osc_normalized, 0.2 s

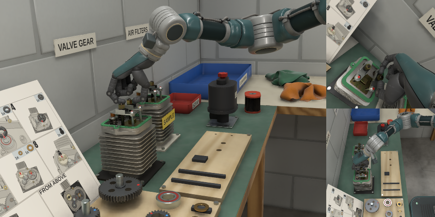R 616 -56 992, 0 1 -100, 99 15 0, 6, tips 14 32 106, 23 62 108, 7 44 72, -10 41 64, -21 40 58. Base. Camera 176 746 1240, 38 -88 -28, -92 -39 -5

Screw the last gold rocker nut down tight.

[0.000, 0.000, 0.000, 0.000, 0.000, 0.000, 0.81, 0.029, -0.011, 0.000, -0.015, 0.011, 0.000, -0.003, 0.000, 0.009, 0.000, 0.000, 0.009, 0.000, 0.000, 0.000, 0.000, 0.000, 0.000]
